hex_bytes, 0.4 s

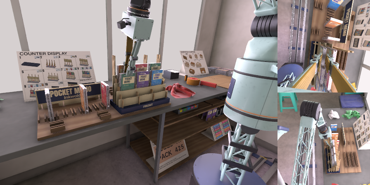R -44 137 694, -16 96 25, -52 -29 81, 16. Base. Camera 354, 1 34 94, 100 -4 0

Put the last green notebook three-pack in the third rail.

8008008007FC7F77FFD37800800800
